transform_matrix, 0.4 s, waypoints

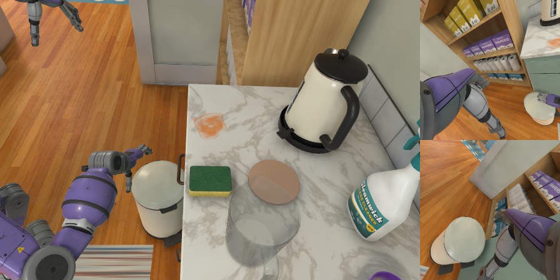R 505 -238 612, 12 -17 -98, 83 56 1, 96, tips 15 -33 110, 21 126 110, 4 126 112, -13 127 108. L 484 -29 1051, 0 0 -100, -100 0 0, 96, tips 15 12 123, 21 -106 124, 4 -106 125, -13 -107 122. Camera 253 -762 1448, 50 41 -76, 69 -72 6
right matrix: -0.548 0.827 0.122 0.505 0.810 0.562 -0.170 -0.238 -0.209 0.006 -0.978 0.612; gripper: 0.096; thumb: 0.015 -0.033 0.110; index: 0.021 0.126 0.110; middle: 0.004 0.126 0.112; ring: -0.013 0.127 0.108
left matrix: 0.002 -1.000 0.000 0.484 -1.000 -0.002 0.000 -0.029 0.000 0.000 -1.000 1.051; gripper: 0.096; thumb: 0.015 0.012 0.123; index: 0.021 -0.106 0.124; middle: 0.004 -0.106 0.125; ring: -0.013 -0.107 0.122

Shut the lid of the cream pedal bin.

done
